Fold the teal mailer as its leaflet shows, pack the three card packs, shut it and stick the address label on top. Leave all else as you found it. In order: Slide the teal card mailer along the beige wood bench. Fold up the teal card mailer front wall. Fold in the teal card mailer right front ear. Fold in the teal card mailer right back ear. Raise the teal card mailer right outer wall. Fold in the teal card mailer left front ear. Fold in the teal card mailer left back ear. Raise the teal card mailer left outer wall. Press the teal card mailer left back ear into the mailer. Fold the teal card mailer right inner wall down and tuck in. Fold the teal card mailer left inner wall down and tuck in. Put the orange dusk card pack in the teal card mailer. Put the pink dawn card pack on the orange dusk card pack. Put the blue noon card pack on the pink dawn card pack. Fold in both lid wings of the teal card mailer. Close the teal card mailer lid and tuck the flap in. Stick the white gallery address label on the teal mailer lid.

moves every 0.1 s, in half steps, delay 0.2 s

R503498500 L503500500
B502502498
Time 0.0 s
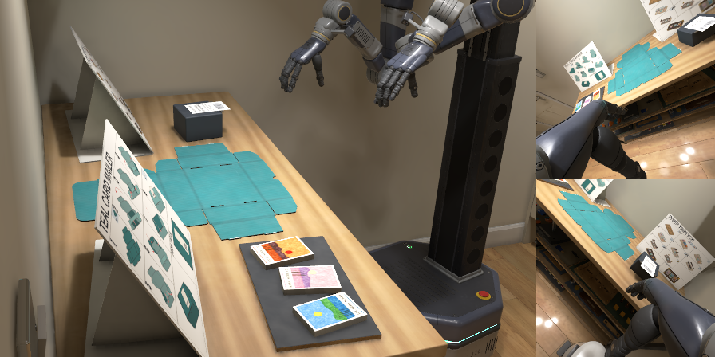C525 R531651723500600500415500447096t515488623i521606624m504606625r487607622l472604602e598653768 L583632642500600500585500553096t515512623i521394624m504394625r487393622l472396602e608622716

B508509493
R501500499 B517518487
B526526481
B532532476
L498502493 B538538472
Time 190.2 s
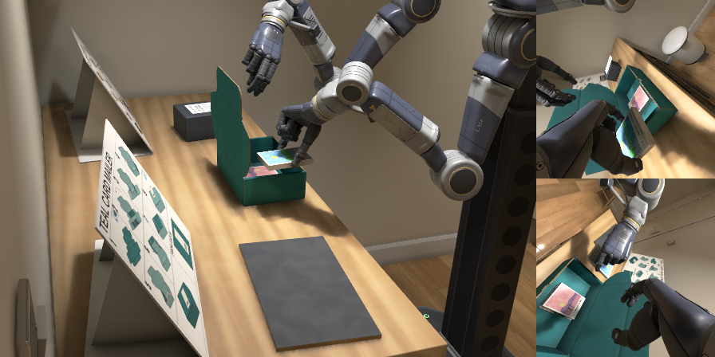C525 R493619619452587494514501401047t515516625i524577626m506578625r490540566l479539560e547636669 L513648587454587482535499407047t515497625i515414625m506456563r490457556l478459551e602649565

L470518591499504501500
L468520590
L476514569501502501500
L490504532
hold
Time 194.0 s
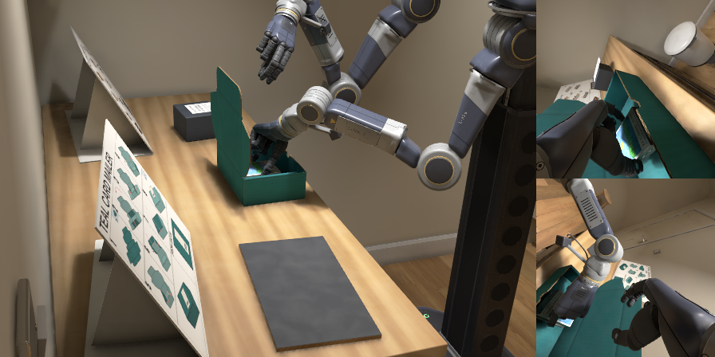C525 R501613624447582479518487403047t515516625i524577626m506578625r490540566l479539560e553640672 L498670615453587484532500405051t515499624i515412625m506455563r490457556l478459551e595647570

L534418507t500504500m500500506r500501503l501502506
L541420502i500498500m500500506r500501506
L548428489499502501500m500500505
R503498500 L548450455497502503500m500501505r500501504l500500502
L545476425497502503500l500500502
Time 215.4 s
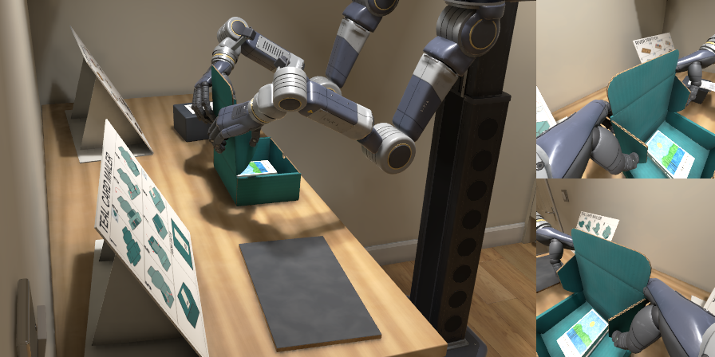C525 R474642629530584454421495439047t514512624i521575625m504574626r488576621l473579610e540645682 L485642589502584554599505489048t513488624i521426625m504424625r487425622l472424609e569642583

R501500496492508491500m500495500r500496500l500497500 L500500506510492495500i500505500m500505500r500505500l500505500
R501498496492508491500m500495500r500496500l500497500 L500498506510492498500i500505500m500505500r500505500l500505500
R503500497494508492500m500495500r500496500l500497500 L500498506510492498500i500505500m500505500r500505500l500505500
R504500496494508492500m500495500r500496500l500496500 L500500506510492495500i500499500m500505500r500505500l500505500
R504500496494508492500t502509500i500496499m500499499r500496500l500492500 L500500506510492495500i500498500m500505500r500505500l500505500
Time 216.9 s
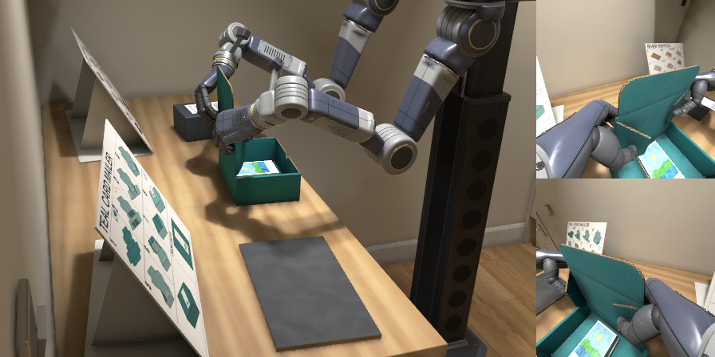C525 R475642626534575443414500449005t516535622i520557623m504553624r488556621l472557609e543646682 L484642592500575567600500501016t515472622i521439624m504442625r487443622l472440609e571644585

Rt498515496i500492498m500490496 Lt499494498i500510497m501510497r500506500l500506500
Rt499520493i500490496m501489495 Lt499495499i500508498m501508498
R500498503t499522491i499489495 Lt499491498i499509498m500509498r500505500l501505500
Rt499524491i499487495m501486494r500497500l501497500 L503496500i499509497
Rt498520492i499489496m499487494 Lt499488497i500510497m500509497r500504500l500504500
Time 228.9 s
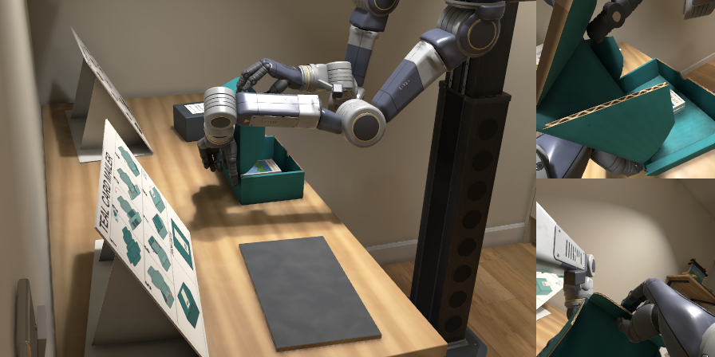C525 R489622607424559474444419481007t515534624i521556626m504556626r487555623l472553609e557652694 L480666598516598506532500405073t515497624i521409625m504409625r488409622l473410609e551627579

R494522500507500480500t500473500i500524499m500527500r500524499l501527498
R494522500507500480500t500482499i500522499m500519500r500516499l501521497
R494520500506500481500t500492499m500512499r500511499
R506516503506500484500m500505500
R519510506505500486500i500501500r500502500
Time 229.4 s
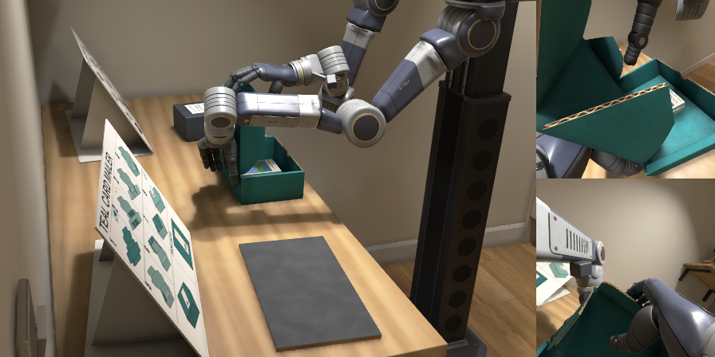C525 R488628607438576479429434475072t515501625i521588625m504589625r488590622l472591608e550650690 L480666598516598506532500405073t515497624i521409625m504409625r488409622l473410609e552627579

R527502508504500487500
R532498510504500487500
R536498511505500488500
R539500513505500488500
R543502515504500487500
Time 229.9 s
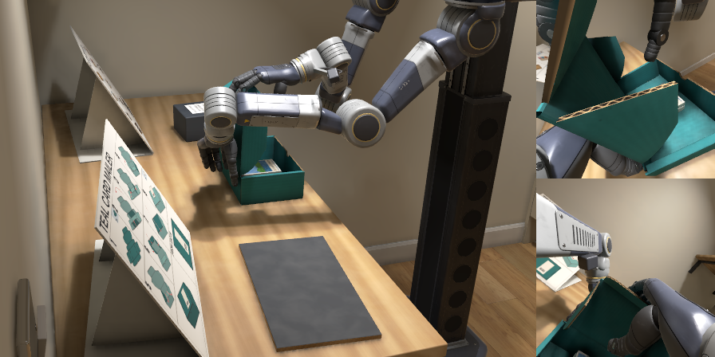C525 R493631608449584482420446473079t515500624i521594625m504594625r488595622l472595607e548649688 L480666598516598506532500405073t515497624i521409625m504409625r488409622l473410609e552627579

R545504513505500486500
R542508513506500487500i500498501
R542512513505500488500
R540518512505502486500m500498500
R536522511505502486500i500497501
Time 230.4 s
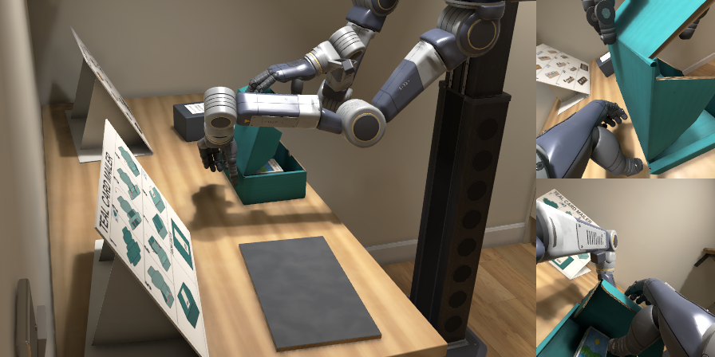C525 R504632612460590486415457470080t515500624i521596625m504595625r488595622l472595607e549649686 L480666598516598506532500405073t515497624i521409625m504409625r488409622l473410609e552627579

R529522510504500487500i500497500m500497500
R526524510505500486500i500497500
R523524507506500484500i500497500
R519524506506500484500m499499500
R513522504506500484500
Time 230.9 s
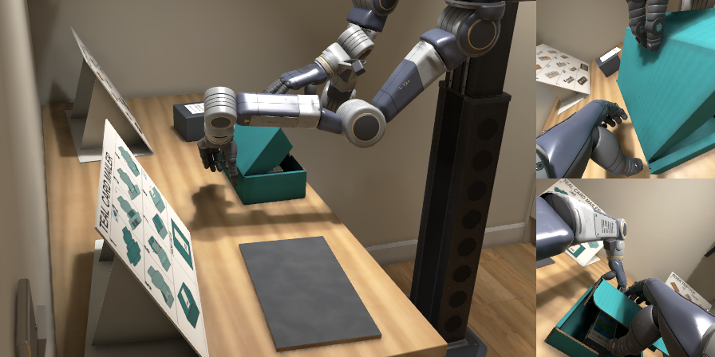C525 R514638615471595490410470469079t515500624i521594625m504594625r488595622l472595607e551650686 L480666598516598506532500405073t515497624i521409625m504409625r488409622l473410609e552627579

R509520502506500484500
R506512503504500490500
hold
Rm501500500
Ri500499500
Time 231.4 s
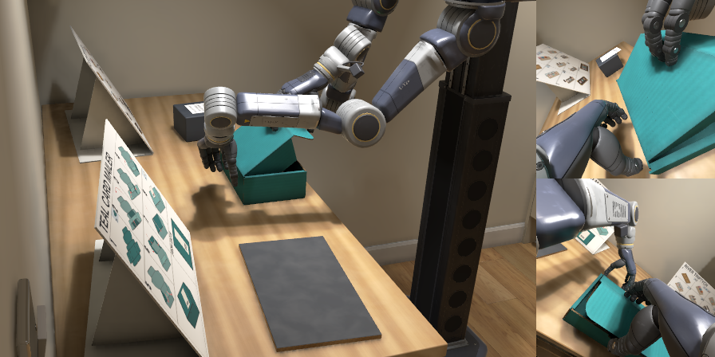C525 R517643616484599495407483468078t515500624i521593626m503593625r488595622l472595607e551650685 L480666598516598506532500405073t515497624i521409625m504409625r488409622l473410609e552627579

hold
Ri501500500
Rt500506500m500495500r500496500l500496501
R506500503t500514500i500501500m500488500r500488500l500489502 L509498505
R510498504t500514500i499500500m500500501 L516498506
Rt500501500m500499500r500497500l500496501 L514498505
R500498500t500506500i500495500m500496499l500503500 L506498503
R496500499m500494499
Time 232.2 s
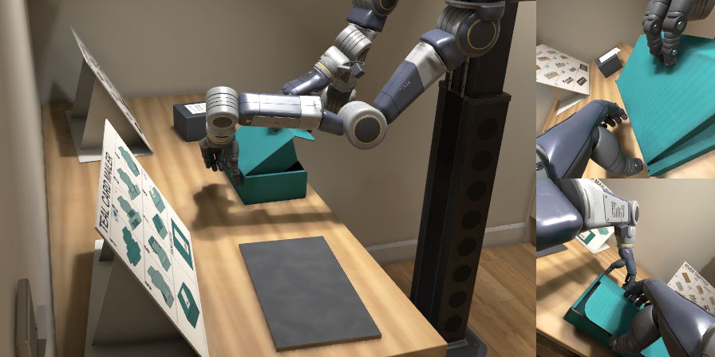C525 R518644616485599495407484468070t515507624i521593625m504591626r487587622l473586609e551650685 L482666598517598506532500405073t515497624i521409625m504409625r488409622l473410609e553628579

R496500499497500503500t500507500l500501500
R496502499497500506500t500508500r500499500l500499500
R497502500498500509500t500507500i500496500m500496500l500497500
R497502500496500513500t500506500i500496500m500496500l500496500
R497504500494500516500t500506500i500496500r500499500
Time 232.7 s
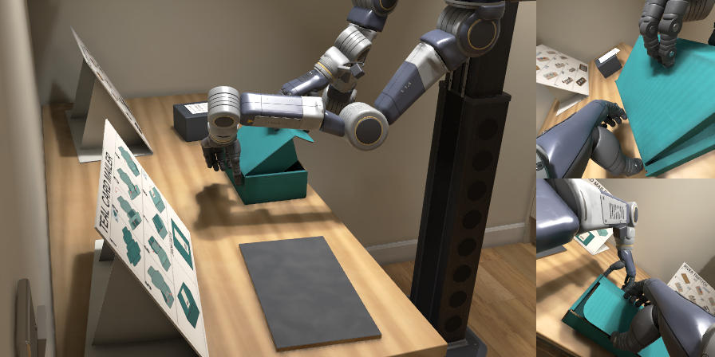C525 R517644616482598494407481468062t515512624i521589625m504588625r488587622l473588609e552650686 L482666598517598506532500405073t515497624i521409625m504409625r488409622l473410609e553629579

R497504500492500517500t500507499i500496500m500497500l500498500
R497504500492500517500t500509499i500496500m500497500
R494508497494500519500t500510499i500495500m500496500r500499500l500499500
R493514493494500522500t500511499i500494500m500495500l500498500
R488520495494502519500t501512499i500494500r500499500
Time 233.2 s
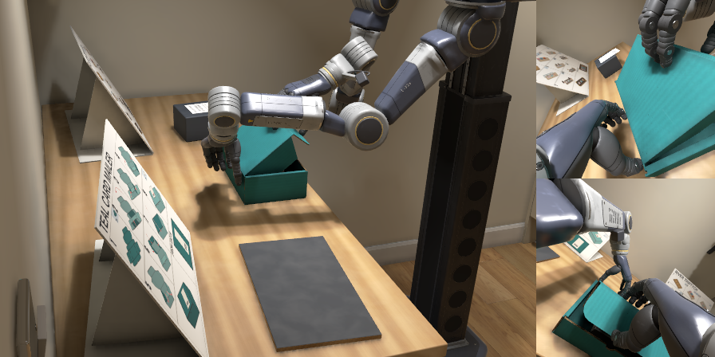C525 R516644615468594489411467470057t515513624i521586625m504585625r488586622l473583609e559652692 L482666598516598506532500405073t515497624i521409625m504409625r488409622l473410609e553629579

R486524495495500512500t501514498i500494500m500496500r500498500
R481522494496500510500t501516498m500496500 Li500500501
R478520494498500509500
R486514495t501513498i500493500m500494500r500498500l500498500
Rt501504500i500495500r500499500l500496500 Li501500500
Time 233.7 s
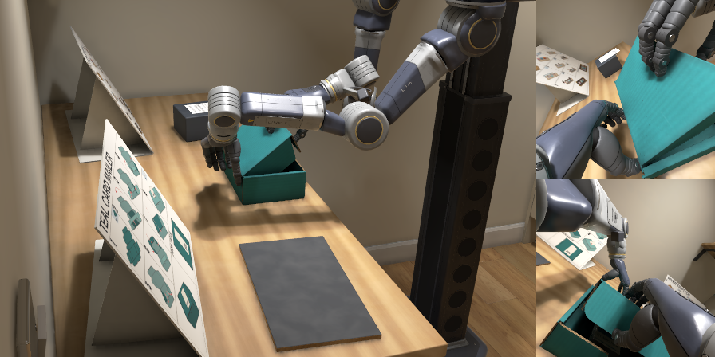C525 R512648614454587484417452472050t515517624i521583625m504583625r488584622l473581609e569654698 L482666598516598506532500405073t515497624i520409625m504409625r488409622l473410609e553628579

Rt501502500i500496500
R497504500500500500500t501503500i500498500m500497500r500499500
Rt501505499m500499500
R499502501
R499504501r500499500 Li502500500
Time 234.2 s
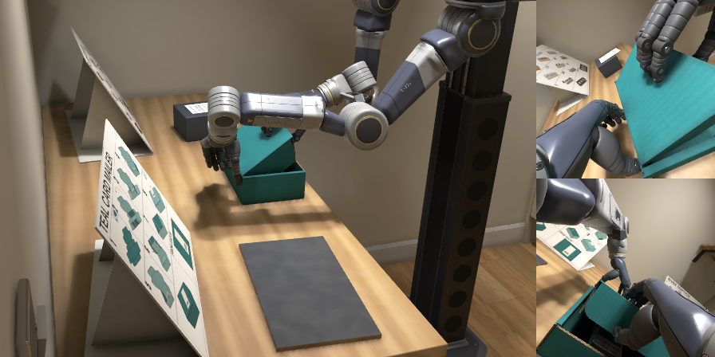C525 R510649613452586484418450472045t515519624i521580625m504579625r488582622l473578609e570654698 L482666598516598506532500405073t515497624i520409626m504409625r488409622l473410609e553628579

R500514500501500496500
R501526501502500491500
R506528503505502486500r500499500
R510526504507502480500 Li501500499
R512520505510500471500
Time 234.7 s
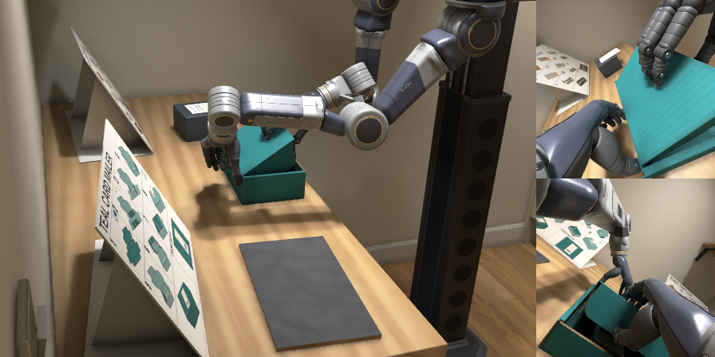C525 R510652613455588484417452471047t515518624i521581625m504580625r488581622l473578609e571654699 L482666598516598506532500405073t515497624i521409626m504409625r488409622l473410609e553628579

R516514506512500465500t500506499i500499500r500499500
R516510506512500465500m500497500e439492472
R517512505512500465500i500498500
R514514505510500471500t500504500i500497500m500495500r500499500l500501500 Li500500501
R510514504506500478500t500503500i500496500m500495500 Li499500501
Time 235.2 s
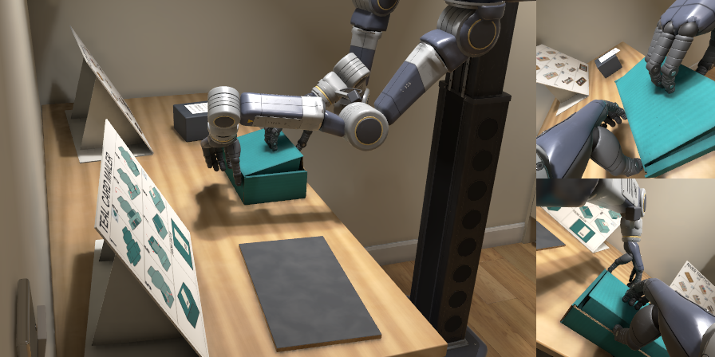C525 R515657614479597493408478469044t516522623i521580625m504582625r488580622l473578609e561653694 L482666598517598506532500405073t515497624i522409625m504409625r488409622l473410609e553629579

R506516503506500484500t499493501i500498500r500497500
R504512501505500488500m500497500
R503506500
Ri500499500
R501500501
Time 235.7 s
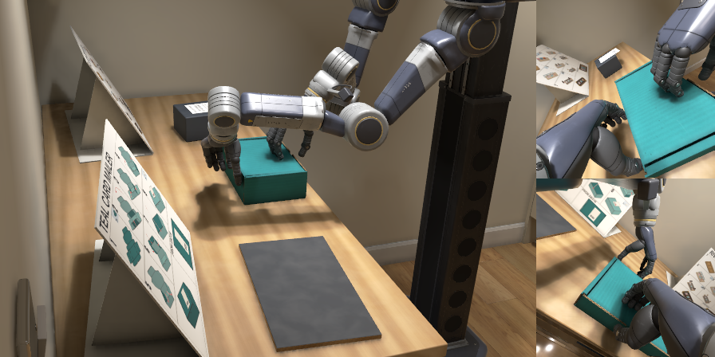C525 R518661615498600500405498468041t515520624i521577625m504576625r488577622l473578609e555651690 L482666598516598506532500405073t515497624i521409626m504409625r488409622l473410609e553629579

Rm500501500
hold
Ri500498500
hold
hold
R503502500
R503504500500500497500
R503506500
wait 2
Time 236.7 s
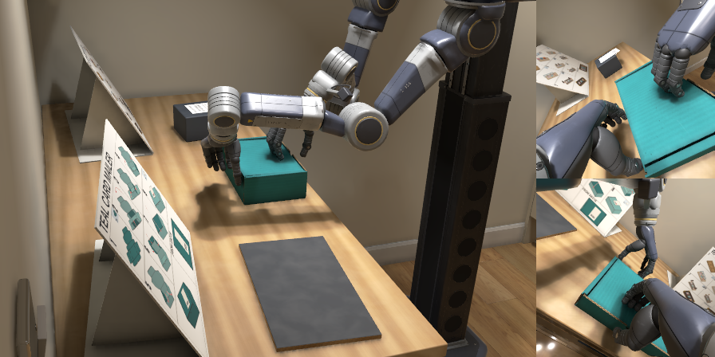C525 R517660615499600499405499468044t515518624i521576625m504577625r488577622l473578609e554651690 L482666598516598506532500405073t515497624i521409626m504409625r488409622l473410609e553629579

R507474501 L498464493
R507444507 L495430488
R492442527497496497500i500501500 L493420478
R476460551491490495500 L494432468499500501500
R466480568488486492500 L498470445499496504500
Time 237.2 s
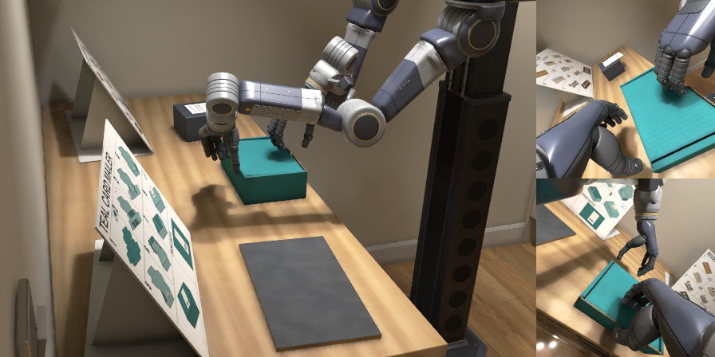C525 R518653616500600499405500467043t515518624i521575625m504576625r488577622l473578609e551650687 L481657596516599506532500405073t515497624i521409626m504409625r488409622l473410609e551626578

R458498577487486491500 L503508428497494506500
R455506578485486492500 L503514449
R457504572486486495500 L502504483499498501500
R474502547491490498500
L503500503
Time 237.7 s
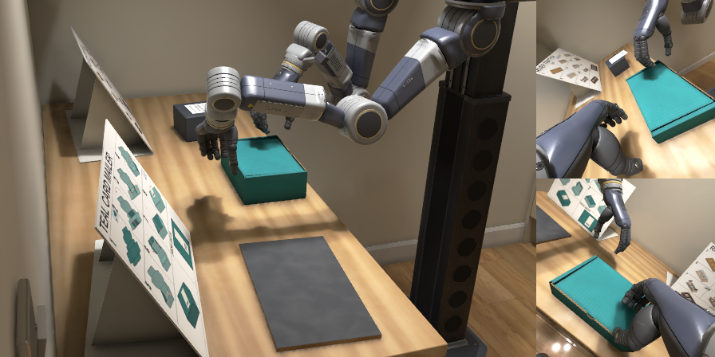C525 R507650635508599487410502456044t515518624i521576625m504576625r488577622l473578609e561653696 L480652583513599505535500406073t515497624i521409626m504409625r488409622l473410609e550622572

R501500501
hold
hold
hold
R503500500
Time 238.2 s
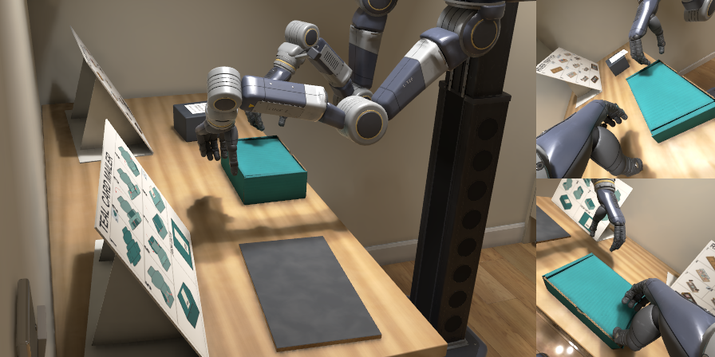C525 R505651639509598485412501453044t515518624i521576625m504576625r488577622l473578609e564653697 L480653583513599505535500406073t515497624i521409626m504409625r488409622l473410609e551623572

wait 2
B499500500
B490500500
B475500500
B463500500
B460500500
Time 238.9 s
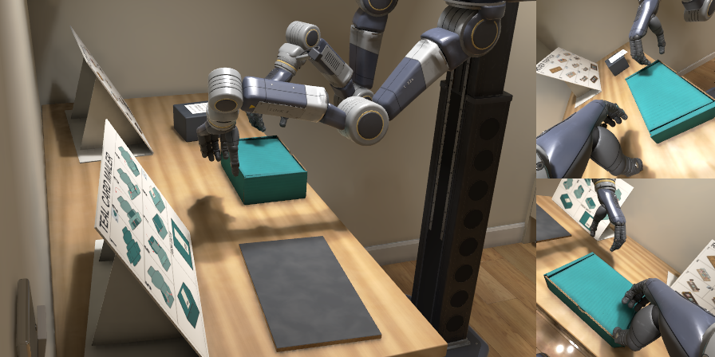C525 R506651639510598486412502453044t515518624i521576625m504576625r488577622l473578609e566653698 L482653583513599505535500406073t515497624i521409626m504409625r488409622l473410609e552623573

B468500500
B484500500
hold
hold
hold
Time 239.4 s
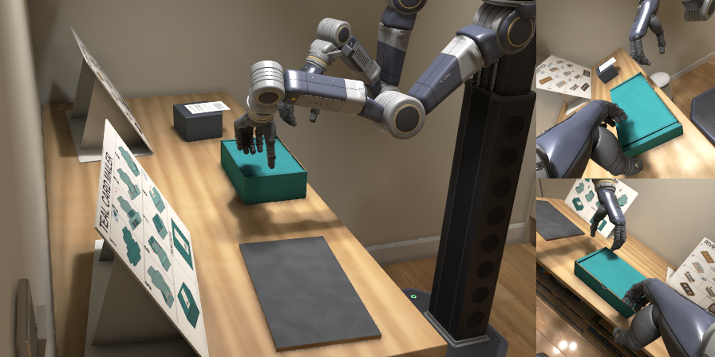C525 R525650645509599485412500453044t515518624i521576625m504576625r488577622l473578609e582653703 L500651589512599504535500406073t515497624i521409626m504409625r488409622l473410609e568622578

R507496501500500500500
hold
R510496504
hold
hold
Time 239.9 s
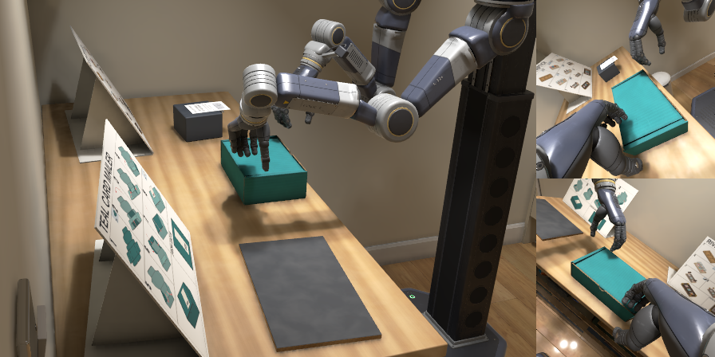C525 R522650644510598485412502453044t515518624i521576625m504576625r488577622l473578609e581653703 L497652589513599504535500406073t515497624i521409626m504409625r488409622l473410609e568623578

hold
hold
Rt500498501i500503501
Rt500490502i501509502m501507502r500492498l500496500
Rt500482501i502520501m501518502r501470480l503478494
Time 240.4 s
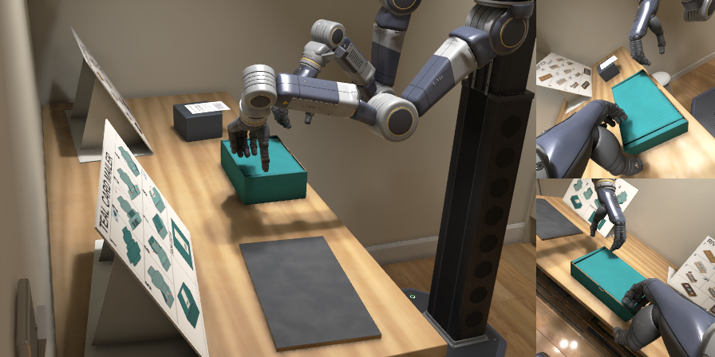C525 R522651645510598486412502453044t515517624i521576625m504576625r488577622l473578609e581653703 L497653589513599505535500406073t515497624i521409626m504409625r488409622l473410609e568623578

Rt501479499i502521499m502524500r502464459l506463477
Rt501481497i502518497m502522498r502475454l506467457
Rt500487497i501510497r501493467l503484460
Rl500498476
Rt500497500i500502500r500501495l500501494
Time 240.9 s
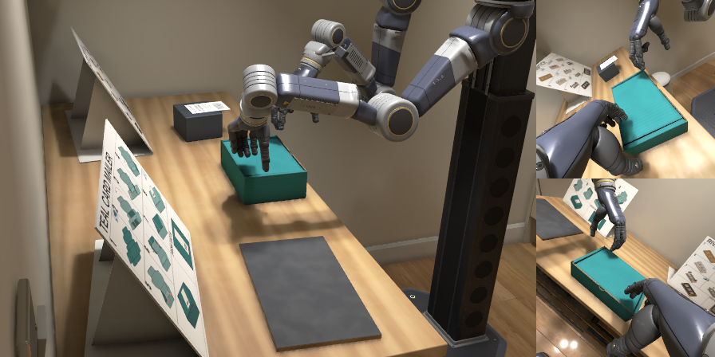C525 R522651645510598486412502453095t515492624i523603625m506603626r490539576l479538575e581653703 L497653589513599505535500406073t515497624i521409626m504409625r488409622l473410609e568623578

Rr500500498l500500498
Rr500501499l500500498
hold
Rl500501499
hold
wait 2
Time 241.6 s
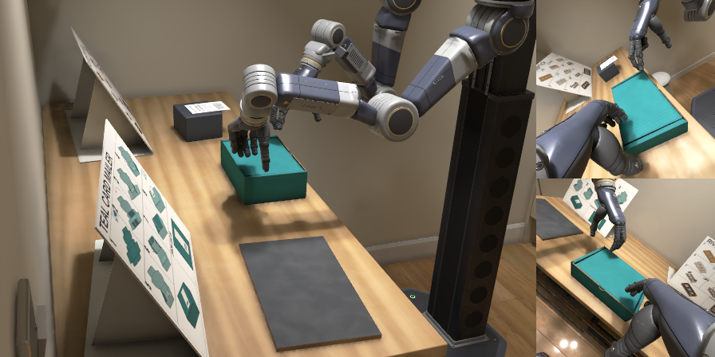C525 R522651645510598486412502453096t515488623i524606624m506606625r490541567l478539560e581653703 L497653589513599505535500406073t515497624i521409626m504409625r488409622l473410609e568623578

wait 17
R469494531498502511500t500512501i500491501m500493500
R438490563494504522500t500517501i500485501m500487500
R429490573493504526500t500515501i500487500m500487500
R429490573494504527500t500513500i500489500m500487500
R433486577494504527500t500514500i500488500m500488500
R439480580494506527500t500513500i500487500m500488500
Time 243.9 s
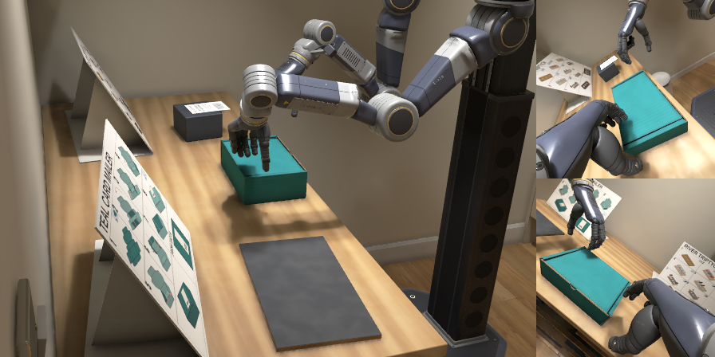C525 R508649657494598482412486455072t516504624i523590625m506593625r490541567l478539560e586654703 L497653589513599505535500406073t515497624i521409626m504409625r488409622l473410609e568623578

R447474584494506527500t500511500i500488500m500488500
R455470586493504529500t500509500i500489500m500488500
R465464590493504529500t500502500i500495500m500494500
R474460592494506527500t500502500i500497500m500495500
R481458593494506527500i500498500m500499500r500500499
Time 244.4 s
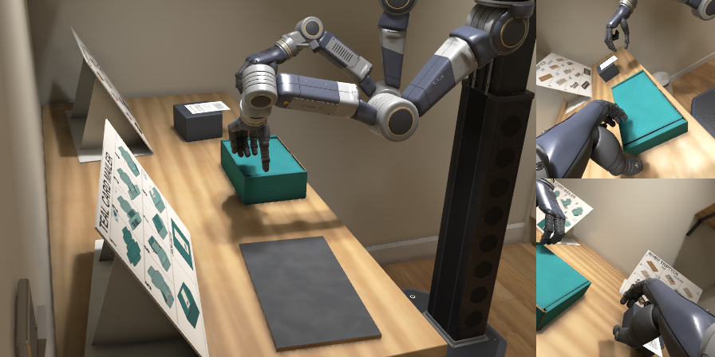C525 R491642680468592477417461461036t515522624i524572625m506574625r490541567l478539560e588654703 L497653589513599505535500406073t515497624i521409626m504409625r488409622l473410609e568623578

R484458593494504524500t500509498i500495499m500496499r500500498l501500498
R480460592494504524500t500503500i500498500m500499500r500500499l501500500
R475466585494504524500t500509498i500496499m500495499r500500498l501500499
R483480552497502516500t500497501i500502501m500500501r500500501l500500501
R497494516
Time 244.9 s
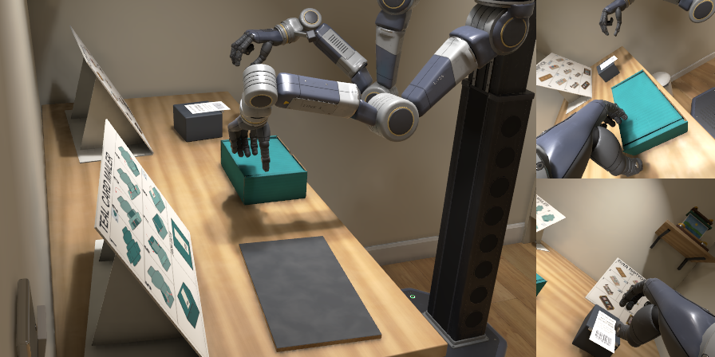C525 R484630706445579474428439467027t515527624i524568625m506570625r490541565l479539559e584654704 L497653589513599505535500406073t515497624i521409626m504409625r488409622l473410609e568623578

hold
Ri500501500
hold
hold
R503540497494500516500
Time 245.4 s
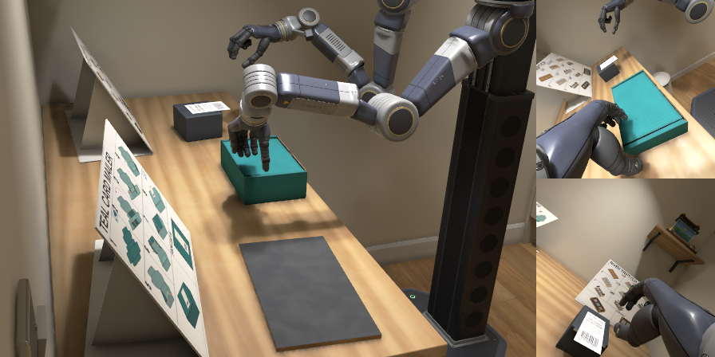C525 R482629710442577473430436468030t515524624i524569626m506570626r490540566l479539560e582653705 L497653589513599504535500406073t515497624i521409626m504409625r488409622l473410609e568623578

R503580494487500529500
R504596496485500532500
R503596497483500533500
R498594496486502533500
R494586495489502530500
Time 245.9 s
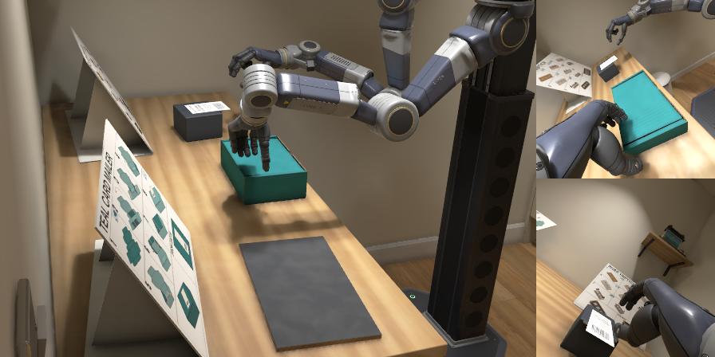C525 R482645709428561466445420475030t515524624i524570626m506570626r490540566l478539560e594654698 L498653589513599504535500406073t515497624i521409626m504409625r488409622l473410609e568623578

R482556490491500522500
R468524485495500512500
R465506482
R469500483
R483498492
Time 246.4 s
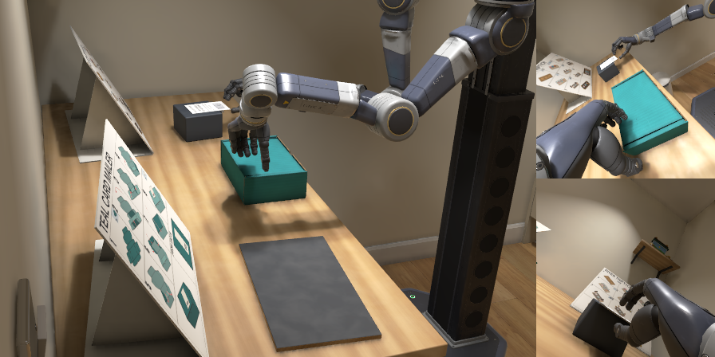C525 R477661706418542462462409483030t515524624i524570626m506570626r490540566l478539560e595654698 L497653589513599504535500406073t515497624i521409626m504409625r488409622l473410609e568622578

hold
R503496500
hold
Rt500505500i500495500m500495500
Ri500494500
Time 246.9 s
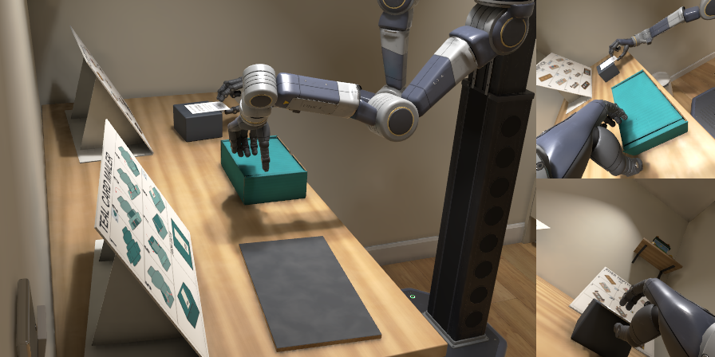C525 R473661704417542462462409482030t515524624i524570626m506570626r490540566l478539560e592654700 L497653589513599504535500406073t515497624i521409626m504409625r488409622l473410609e568623578

Rt500505500i500494500m500494500
Rt500505500i500494500m500494500
Ri500494500m500494500
Rt499504500i500494500m500494500
Rt499505500i500493500m500494500
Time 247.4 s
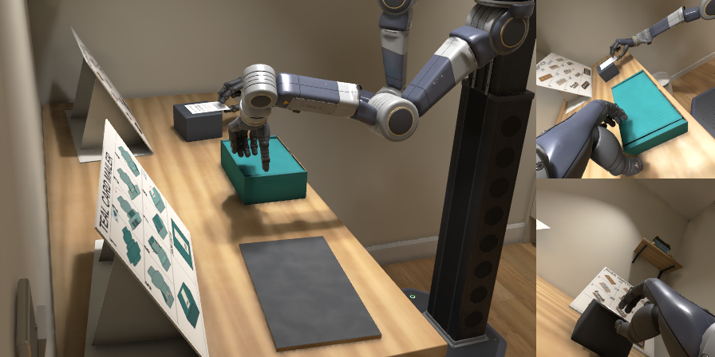C525 R473661704418542462462409482016t516531625i524561626m506562626r490540566l479539560e592654700 L497653589513599504535500406073t515497624i521409626m504409625r488409622l473410609e568623578

Rt500505500i500493500m500494500
Rt500505500i500494500m500494500
Rt500505500i500496499m500495499
hold
R501500499t500505498i499496498r500500499
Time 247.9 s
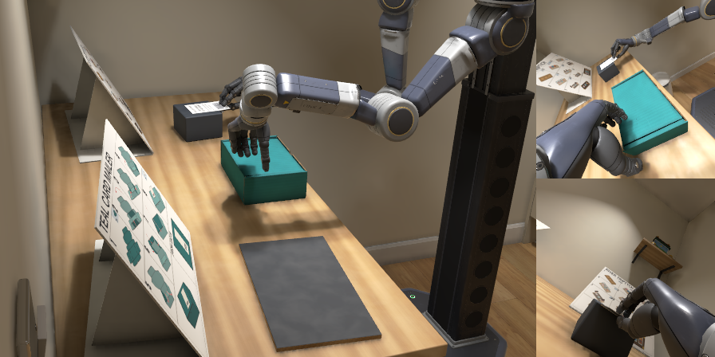C525 R473661704418542462462409482001t515537625i524553626m506553626r490540566l478539560e592654700 L497653589513599504535500406073t515497624i521409626m504409625r488409622l473410609e568623578

Rt501508497i498494498m500497498r500500497l501500497
hold
Rr500500497
R503496500r500500497l500500498
R504486501l500500498
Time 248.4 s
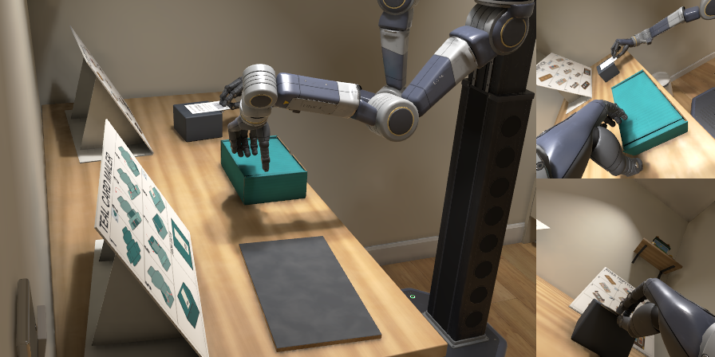C525 R473661704417542462462409482000t515538624i524551626m507552625r490540563l479539557e592654700 L497653589513599504535500406073t515497624i521409626m504409625r488409622l473410609e568623578

R506474503r500500497l500500498
R512462505r500500497l501501498
R517450508500502503500
R522438509497502506500
R523432510495500509500i500496499m499497499r500501499l500501499
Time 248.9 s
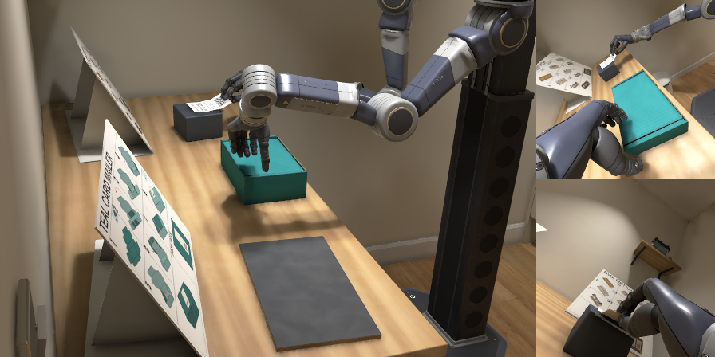C525 R474654705417542462462409482000t515539624i523550626m507552625r490540559l479540554e593654699 L497653589513599504535500406073t515497624i521409626m504409625r488409622l473410609e568623578

R525430511496500510500
R523432510496500510500
R516458506r500501499
R506486503
hold
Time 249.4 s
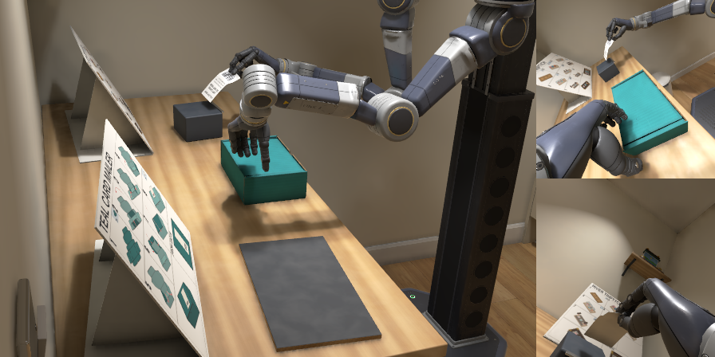C525 R480636707414534462469406486000t515539624i524550626m506551625r490541558l479541553e596653698 L497653589513599504535500406073t515497624i521409626m504409625r488409622l473410609e568623578

hold
hold
hold
hold
hold
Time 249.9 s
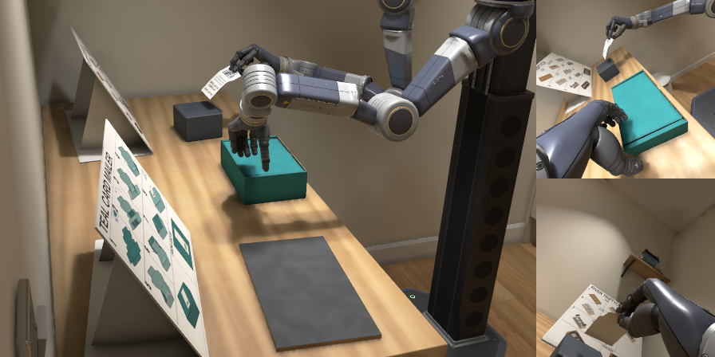C525 R480636707414534461469406486000t515539624i524550626m506551625r490542558l479541553e596653698 L497653589513599504535500406073t515497624i521409626m504409625r488409622l473410609e568623578

hold
hold
hold
hold
Re503500508
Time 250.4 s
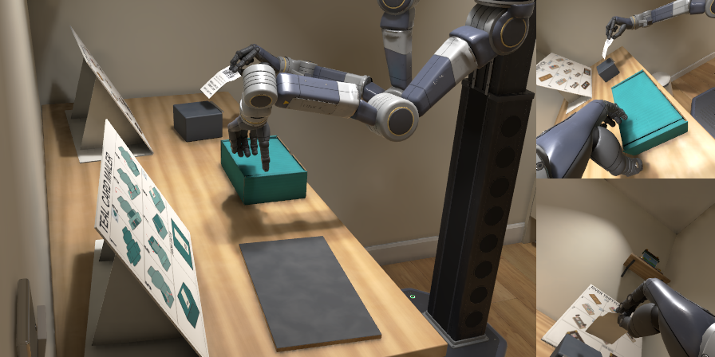C525 R480636707414534462469406486000t515539624i524550626m506551625r490542558l479541553e596653698 L497653589513599504535500406073t515497624i521409626m504409625r488409622l473410609e568623578

hold
hold
hold
Re502500507
hold
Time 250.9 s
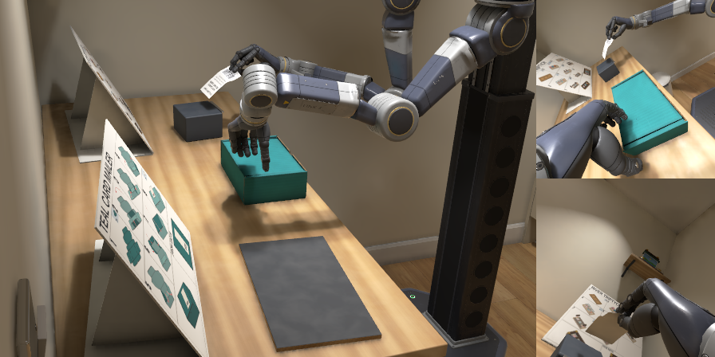C525 R480636707414534461469406486000t515539624i524550626m506551625r490542558l479541553e597653698 L497653589513599504535500406073t515497624i521409626m504409625r488409622l473410609e568623578

Rt502507498i498497499
Re503500508
hold
R503498497e505500512
Re507500517
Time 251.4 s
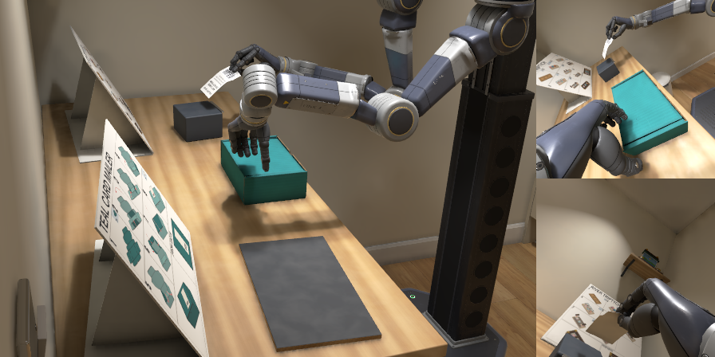C525 R480636707414534461469406486000t515539624i523550626m506551625r490542558l479541553e598653700 L497653589513599504535500406073t515497624i521409626m504409625r488409622l473410609e568623578

Re507498519
Re510498522
Re513496530
R501496496e512496535 L504496498t500496500i500502500m500503500r500503500l499502500
R487478470e496500507 L518476489493502499500t500495500i500504500m500505500r500504500
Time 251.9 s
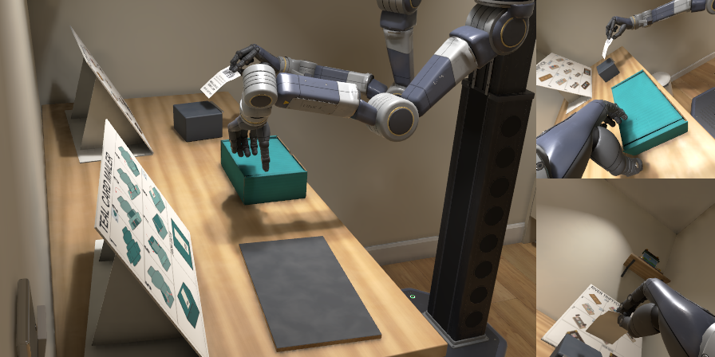C525 R480636707414534461469406486000t515539624i523550626m506551625r490542558l479541553e600653705 L497653589513599504535500406073t515497624i521409626m504409625r488409622l473410609e568623578

R473458441499502501500 L536452478486504498500r500504500
R470446422500504503500 L542442471483504498500i500499500m500501500r500503500
R474444418500504503500 L542444471483504498500t500491500i500503500m500502500
R481444419499504501500 L529464480489502498500t500498500i500501500m500501500
R490446418499504501500 Lt500492500i500505500m500503500
